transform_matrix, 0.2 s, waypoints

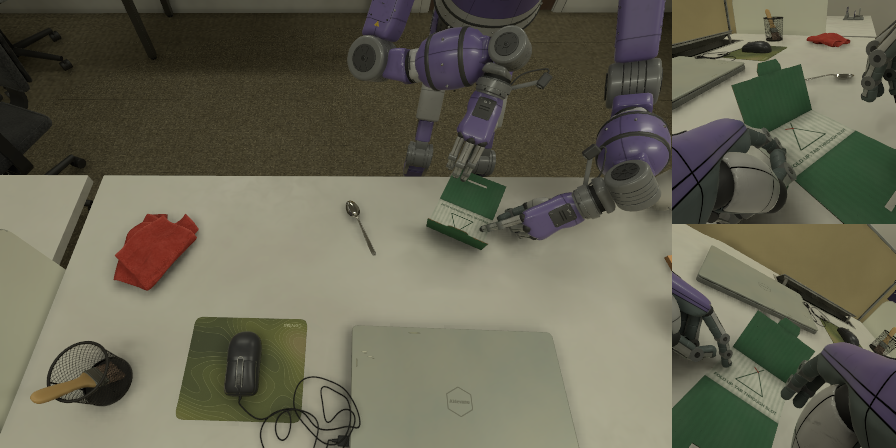R 430 -45 73, 11 -4 -99, 93 -33 12, 61, tips 15 16 124, 21 92 125, 4 92 125, -12 78 122. L 516 56 2, -36 -37 -86, -71 71 -1, 0, tips 33 -78 94, 29 -110 121, 6 -40 64, -10 -38 59. Base. Camera 1007 -232 718, -51 -9 -86, -16 99 -1
right matrix: 0.337 0.935 0.114 0.430 0.942 -0.334 -0.041 -0.045 0.000 0.121 -0.993 0.073; gripper: 0.061; thumb: 0.015 0.016 0.124; index: 0.021 0.092 0.125; middle: 0.004 0.092 0.125; ring: -0.012 0.078 0.122
left matrix: -0.610 -0.705 -0.360 0.516 -0.601 0.709 -0.370 0.056 0.516 -0.009 -0.856 0.002; gripper: 0.000; thumb: 0.033 -0.078 0.094; index: 0.029 -0.110 0.121; middle: 0.006 -0.040 0.064; ring: -0.010 -0.038 0.059
base: 0.000 0.000 0.000

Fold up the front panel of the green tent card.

right matrix: 0.337 0.908 0.248 0.413 0.942 -0.325 -0.087 -0.039 0.001 0.263 -0.965 0.059; gripper: 0.043; thumb: 0.016 0.023 0.123; index: 0.021 0.085 0.125; middle: 0.004 0.085 0.125; ring: -0.012 0.080 0.122
left matrix: -0.602 -0.707 -0.372 0.516 -0.612 0.707 -0.354 0.056 0.513 0.014 -0.858 -0.003; thumb: 0.033 -0.078 0.095; index: 0.024 -0.107 0.122; middle: 0.006 -0.040 0.063; ring: -0.010 -0.037 0.059
